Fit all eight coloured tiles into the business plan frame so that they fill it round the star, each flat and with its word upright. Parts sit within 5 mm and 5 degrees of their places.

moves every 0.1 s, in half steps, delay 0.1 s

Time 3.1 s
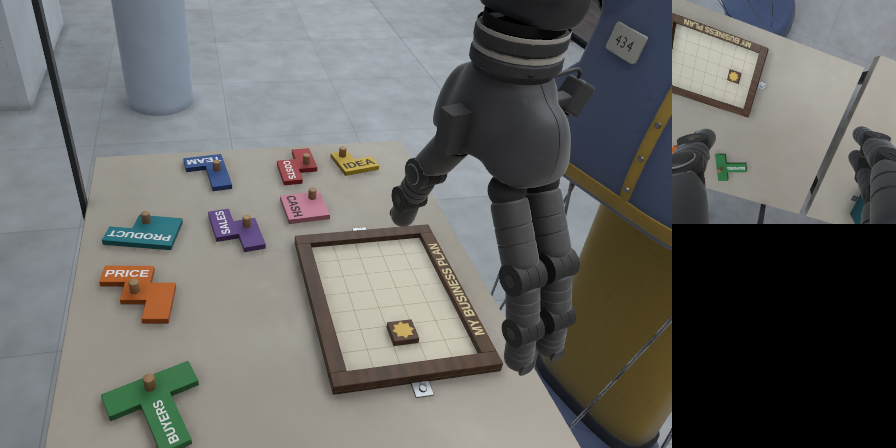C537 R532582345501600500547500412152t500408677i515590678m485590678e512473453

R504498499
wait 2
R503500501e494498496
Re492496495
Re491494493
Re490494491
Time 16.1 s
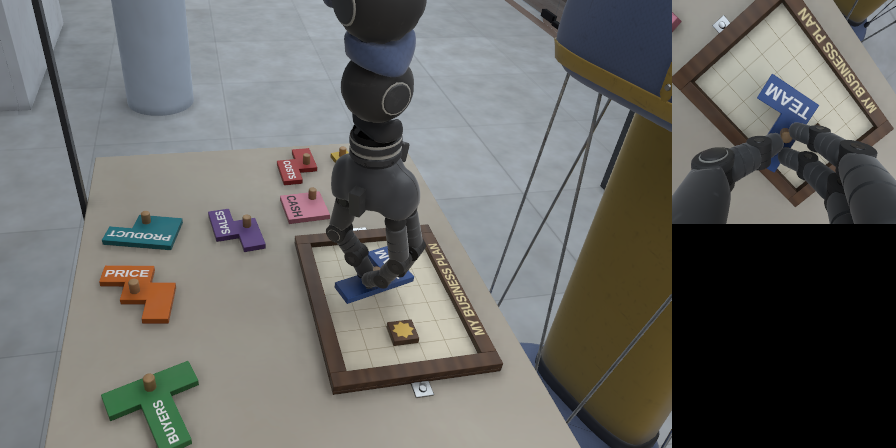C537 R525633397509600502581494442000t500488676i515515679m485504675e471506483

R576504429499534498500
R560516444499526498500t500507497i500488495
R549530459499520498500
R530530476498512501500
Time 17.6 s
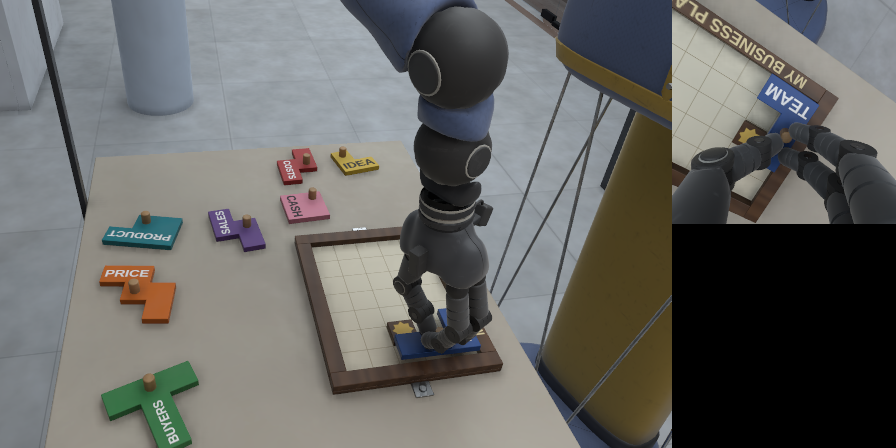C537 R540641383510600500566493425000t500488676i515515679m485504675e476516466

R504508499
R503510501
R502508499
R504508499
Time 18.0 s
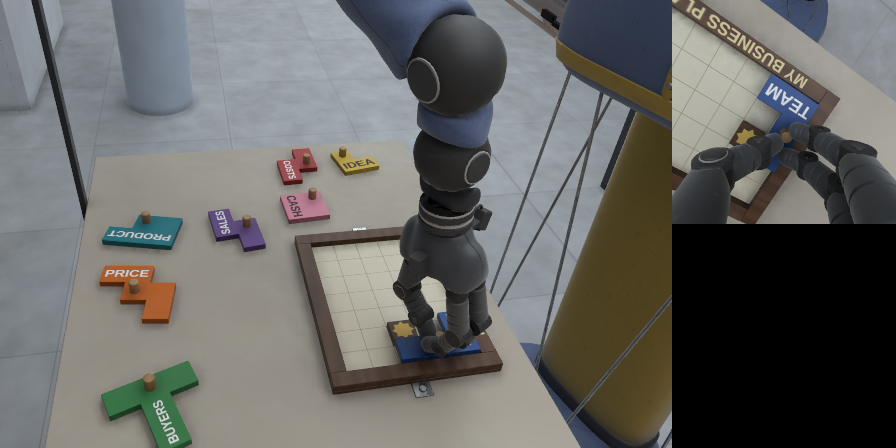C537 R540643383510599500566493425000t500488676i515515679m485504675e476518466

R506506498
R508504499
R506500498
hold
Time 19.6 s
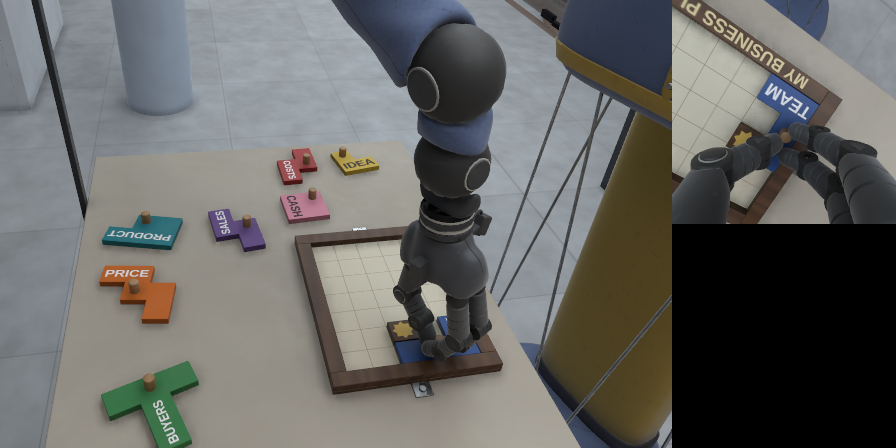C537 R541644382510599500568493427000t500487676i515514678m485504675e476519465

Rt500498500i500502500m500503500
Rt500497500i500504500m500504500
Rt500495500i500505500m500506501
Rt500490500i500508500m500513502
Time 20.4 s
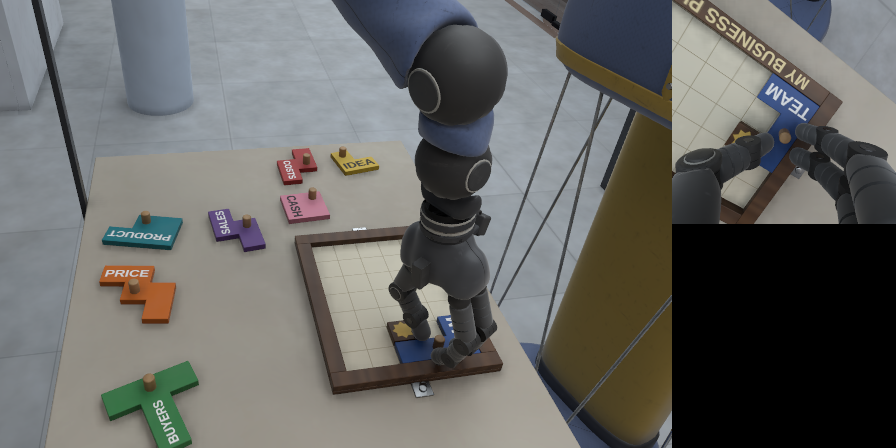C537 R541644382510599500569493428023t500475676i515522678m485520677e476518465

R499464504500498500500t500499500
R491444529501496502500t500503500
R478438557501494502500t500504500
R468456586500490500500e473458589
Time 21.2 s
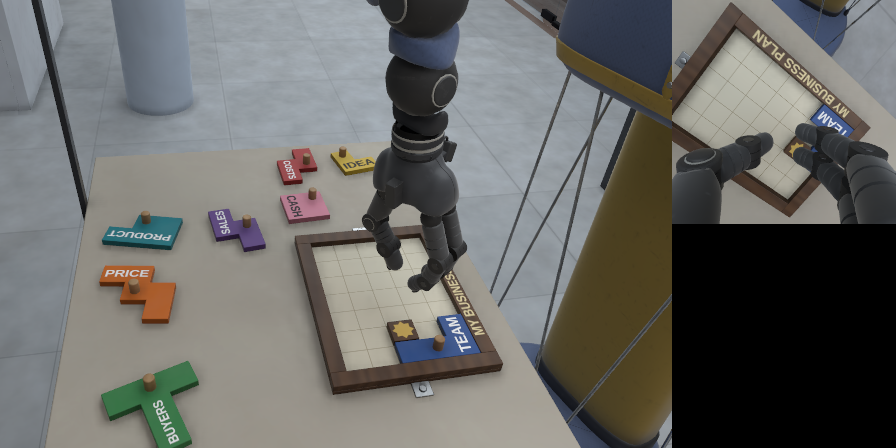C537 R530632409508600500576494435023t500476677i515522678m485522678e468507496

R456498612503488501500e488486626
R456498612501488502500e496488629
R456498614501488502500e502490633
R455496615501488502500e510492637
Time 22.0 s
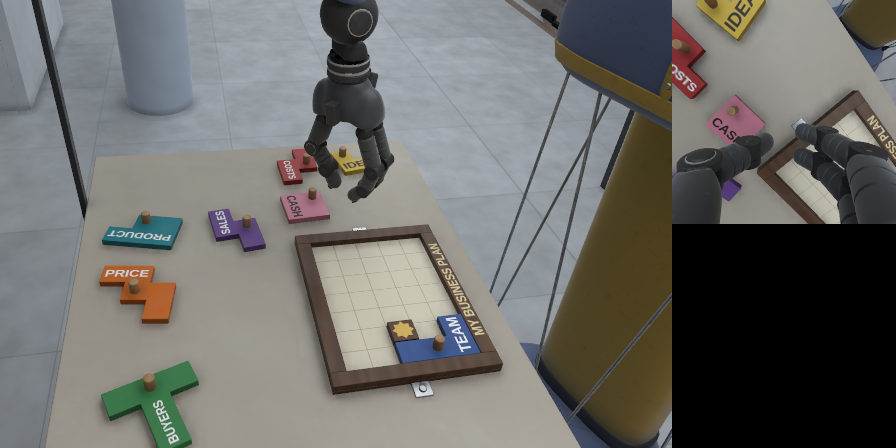C537 R510632458506600500586495450023t500476677i515522678m485522678e472503554

R456498612501488502500e548502638
R457500609501490502500e554502636
R458506607501490502500e557506622
R466518587501490502500
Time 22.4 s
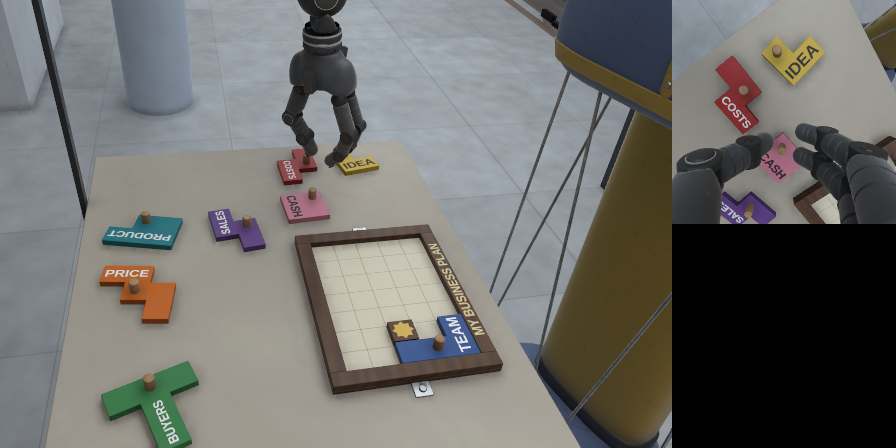C537 R500632481506600500590495457023t500476677i515522678m485522678e484503581

R475528565
R486528537503496501500
R495520515
R501510502
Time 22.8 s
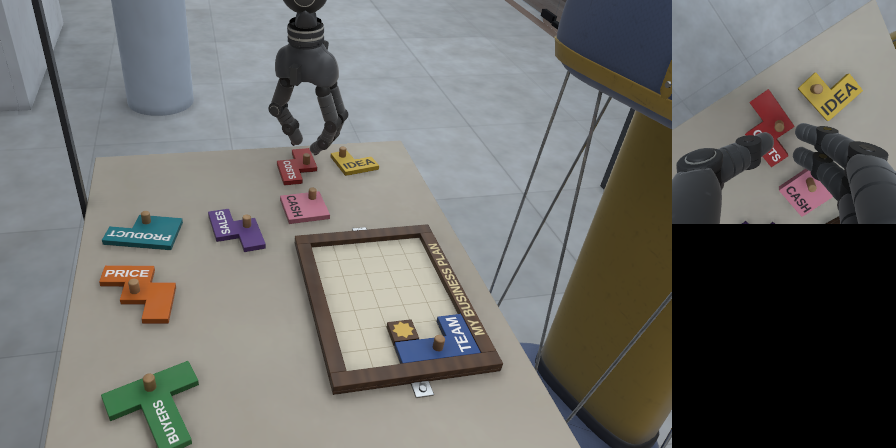C537 R495637493505600501592495461023t500476677i515522678m485522678e488506590

hold
hold
hold
R499504496
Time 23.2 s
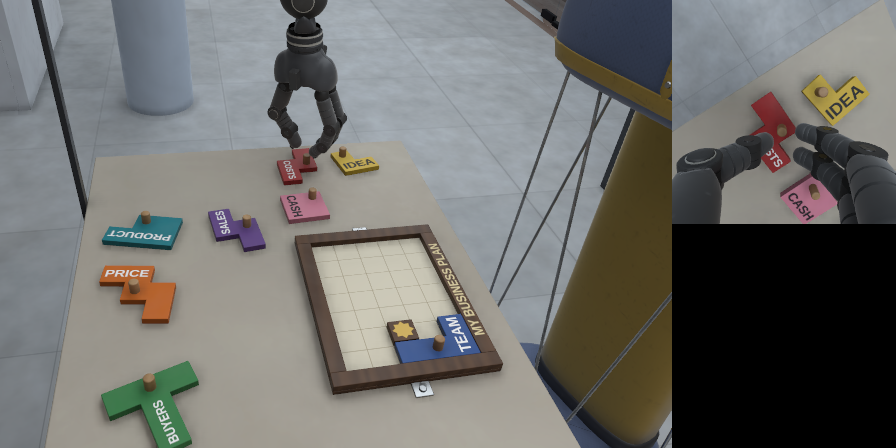C537 R495639494505600501592496461023t500476677i515522678m485522678e488507590

R494510496
R497514497
R502512499
R504506499
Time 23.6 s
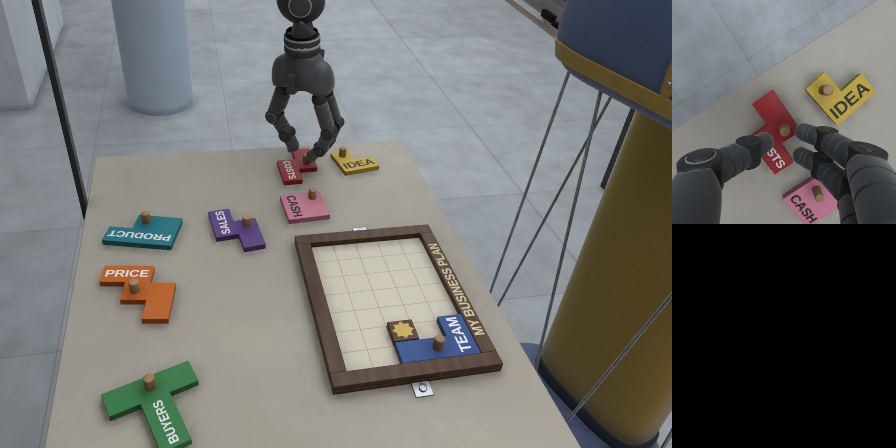C537 R494642493505600501592496461023t500476677i515522678m485522678e487509589

R502500499
R502498499
hold
Rt500504500i500497500m500496500
R504502499t500505500i500496500m500495500
R504508499498500501500t500505500m500495500
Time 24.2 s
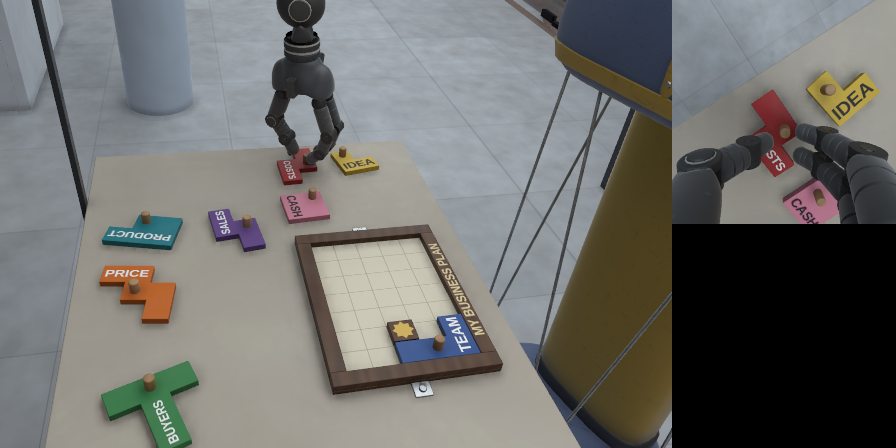C537 R494643493505600501592496461020t500478677i515521678m485520678e487509589

R504512499t500505500i500496500m500495500
R503510501t500505500i500496500m500495500
R502504499t500505500i500496500m500495500
R502500499t500505500i500496500m500495500
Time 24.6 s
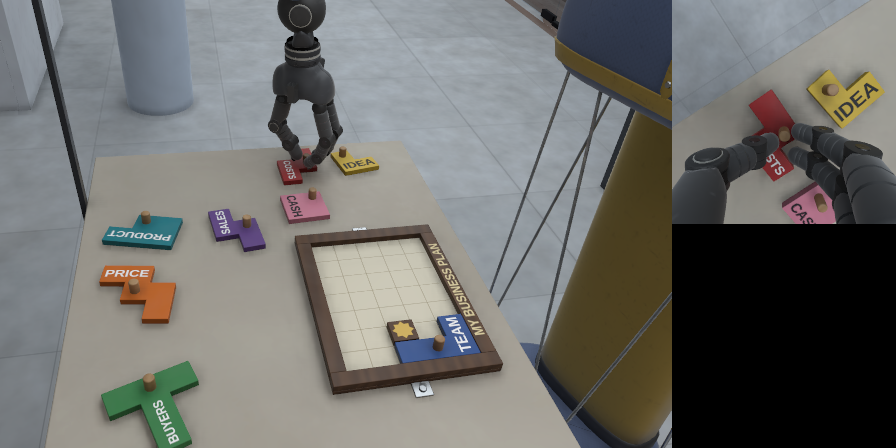C537 R494645493505600500592496461010t500484677i515517678m485515678e488510589

Rt500500499i500501500m500495500
Rt500499500m500495500
Rt500503499i500498499m500499499
Rt500508498i500494499m500497498
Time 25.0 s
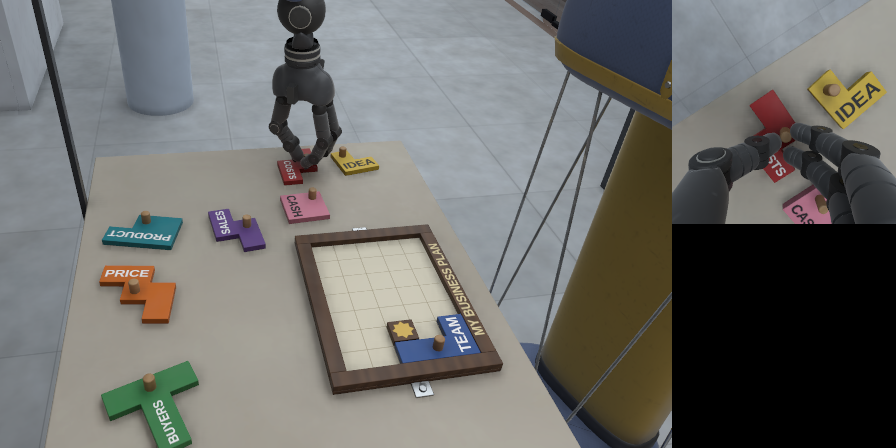C537 R494646493505600500592496461005t500485677i515517678m485509678e488511589

Rt500511496i500492498m500496497
Ri500491497m500495498
Ri500490497
hold
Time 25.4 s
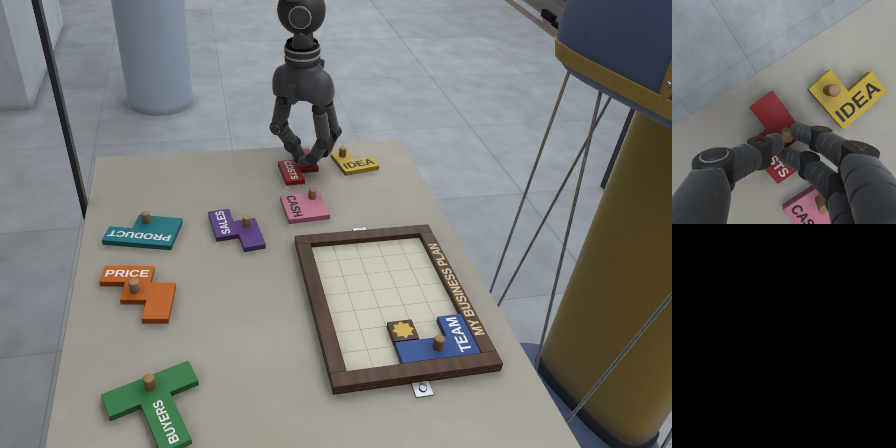C537 R494646493505600500592496461000t500489676i515516678m485505676e488511589

hold
R504482499
R506464493500496500500e502482499
R516438473500478500500e492466484
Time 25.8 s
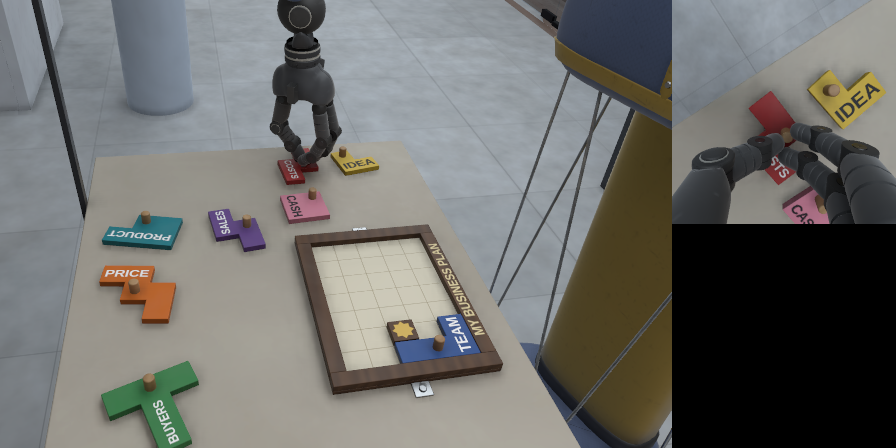C537 R494643493505600500592496462000t500489676i515516679m485504676e488509589

R528426449502454499500e475458456
R540444422502428499500e456466414
R550478403502410499500e443480372
R555496395502400499500e442490353
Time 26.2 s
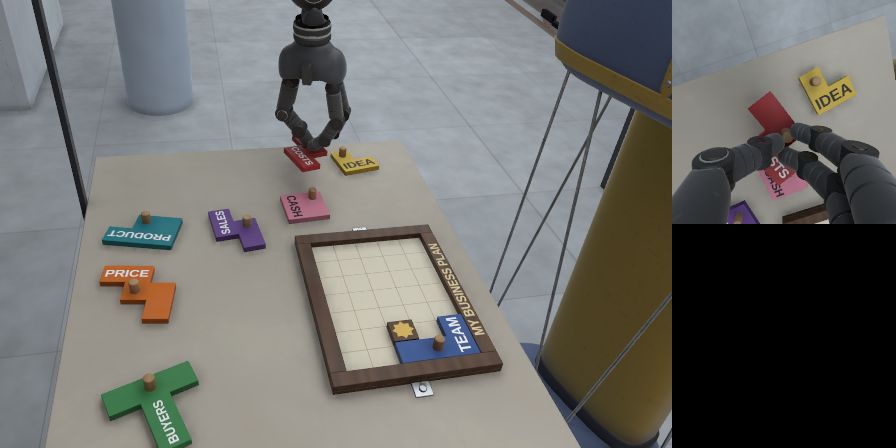C537 R499632484505600502600496492000t500489676i515516679m485504676e482502579

R559498393502400499500i500489496e449490348
R560496395502400499500e459492347
R558494396500400500500e470490349
R560498395500398500500e480496347
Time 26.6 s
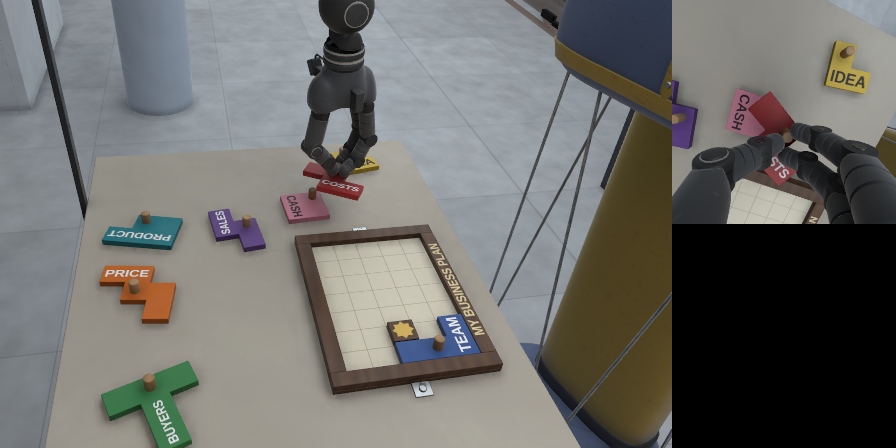C537 R512632459501600507573495568000t500489676i515516679m485504676e469499536

R558496396500400500500e489496355
R559498393500398500500e498500356
R558498391500398500500e507496357
R559498393501396502500
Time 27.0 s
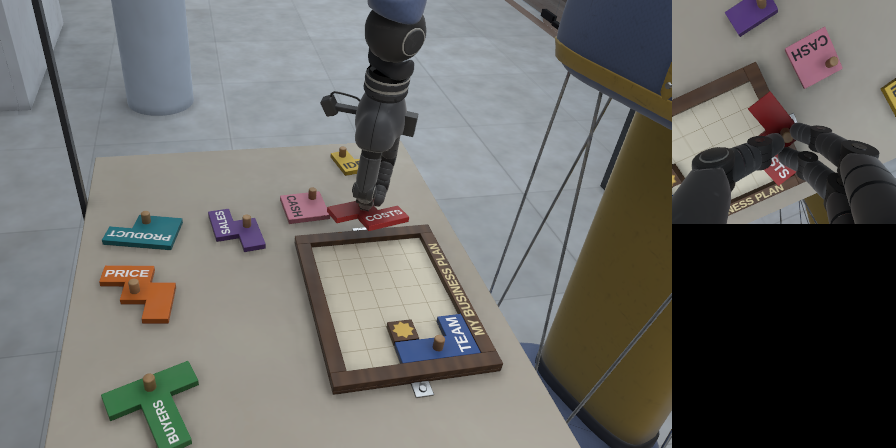C537 R522632440497600506517494598000t500489676i515516679m485504676e468497510

R559496393501396502500
R557498400500402500500
R551498407498410501500e523498411
R540508424498426501500e520502431
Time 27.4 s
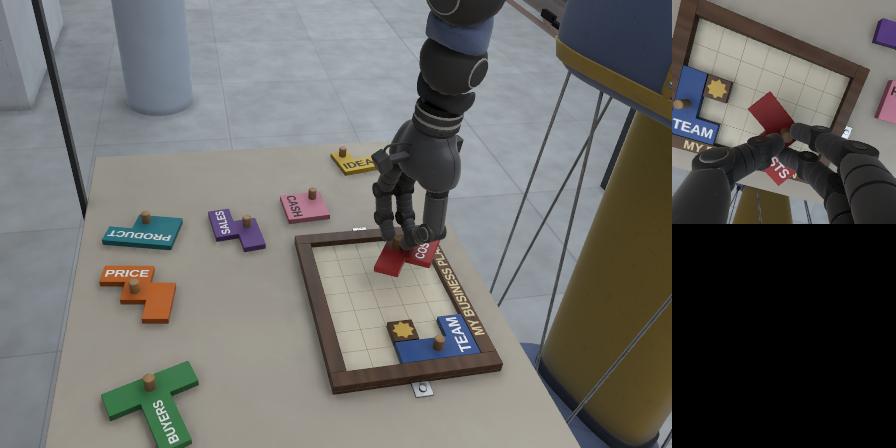C537 R534632417492600503445493583000t500489676i515516679m485504676e472497480

R532522442498442501500e518516444
R522530462498462501500
R512528481497480499500
R505518492499492498500
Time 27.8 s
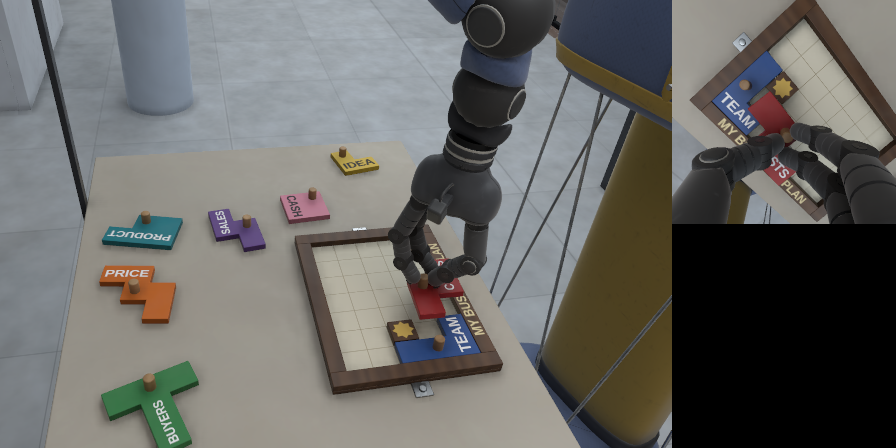C537 R541637403491600499414493551000t500489676i515516679m485504676e477500466

R504510499
hold
Rt500507498i500488495
hold
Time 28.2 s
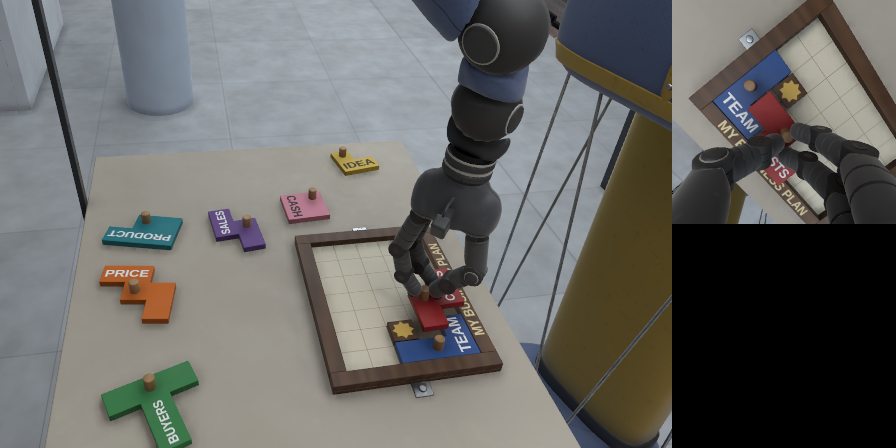C537 R541639403492600498413494549000t500489676i515516679m485504676e477502466

R502498499
hold
hold
hold
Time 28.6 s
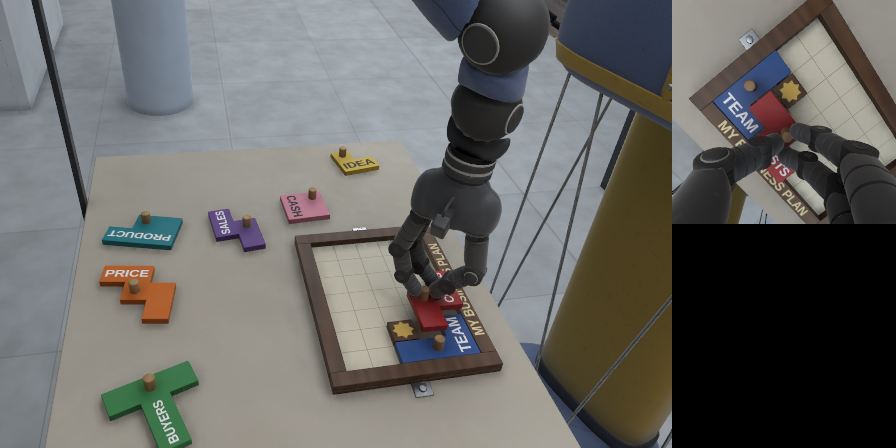C537 R541639403492600498413494549000t500489677i515516678m485504676e476502466

R502500499
R499504498501500497500
R497508497503500497500
R499508496
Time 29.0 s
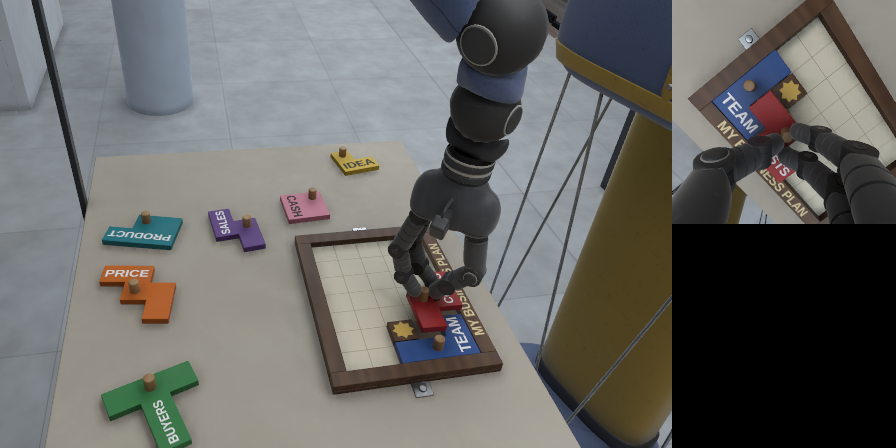C537 R541640403494600499413495549000t500489677i515516678m485504676e476503467

R501510497
R504510499
R504510501
R506508498
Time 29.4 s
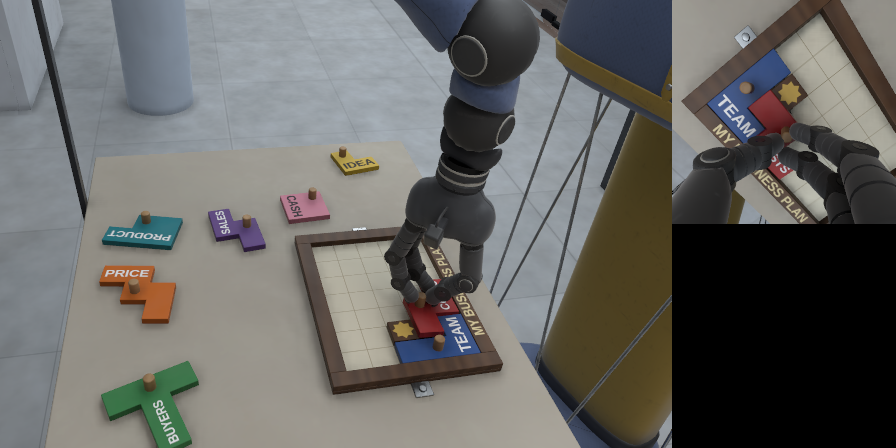C537 R540642402494600499413495549000t500488677i515515678m485504676e476504466

R502498499
R501498502
hold
hold
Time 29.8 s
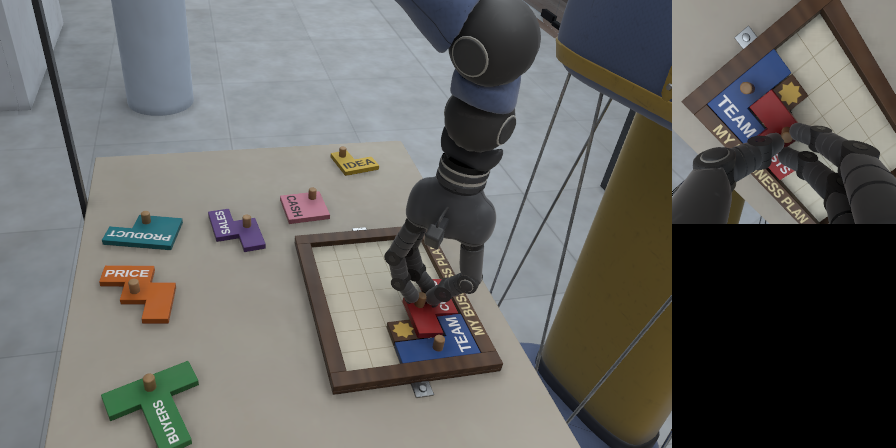C537 R540643402494600499413495549000t500489677i515516678m485504676e476504466

hold
hold
R503494501
R501486502
R503480501
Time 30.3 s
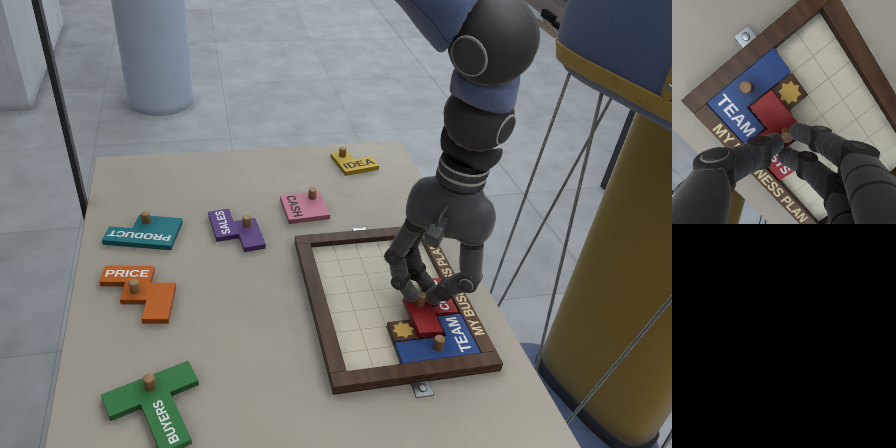C537 R540641403494600500413495549000t500488677i515516678m485504675e476503467

R504480499
hold
R501494497
hold
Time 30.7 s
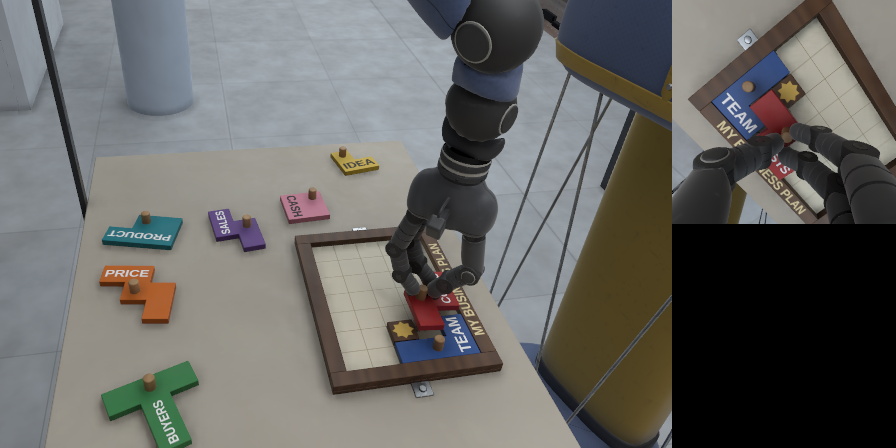C537 R540639403494600500413495549000t500488677i515516678m485504675e476502467

hold
R502498499501500497500
R502502499503498490500
R504508499505498485500
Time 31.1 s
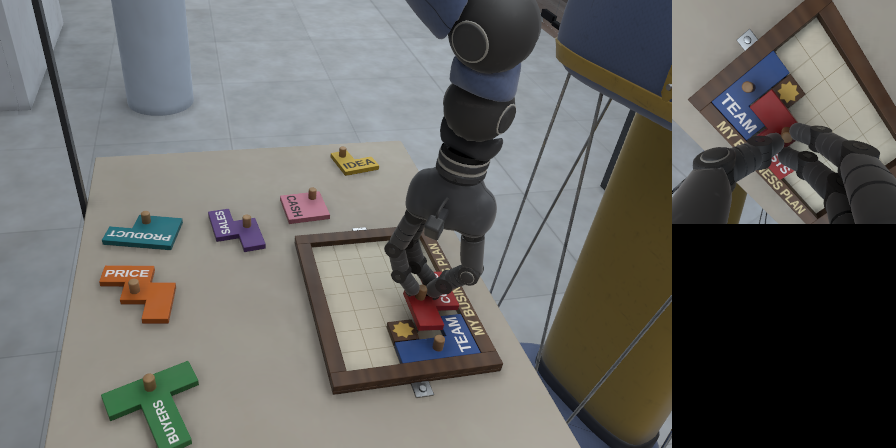C537 R540639403497600500413497548000t500488677i515516678m485504675e475502469

R502510499505498485500
R502510499
R504510499501500497500
R504510499
